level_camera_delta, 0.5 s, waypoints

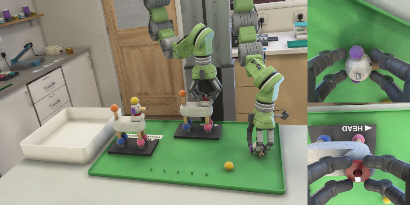R 142 482 1078, 0 100 0, 95 0 -32, 12, tips 18 -15 130, 18 13 130, -18 14 131, -18 -16 132. L 288 616 899, -14 99 -1, 5 0 -100, 33, tips 19 24 147, 18 -25 146, -18 -25 147, -18 25 147. Base. Camera 647, -6 40 92, 99 15 0

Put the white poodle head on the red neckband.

R500500500500499499515t500493501i500508501m500507499r500494498 L500500500500499500475t500494500i500505500m500508500r500491500 B500500500
